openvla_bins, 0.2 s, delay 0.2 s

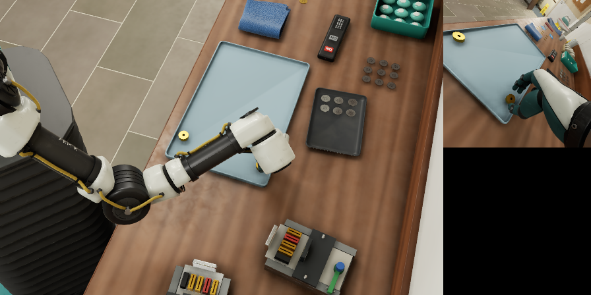R 99 30 1351, 0 54 84, 8 -84 54, 32, tips 15 23 124, 24 71 126, 6 70 125, -10 40 66, -21 39 59. Base. Camera 1192, 0 -54 -84

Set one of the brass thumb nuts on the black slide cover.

128 132 134 128 128 128 53 128 128 128 128 127 128 128 127 128 128 128 128 128 128 128 128 128 128
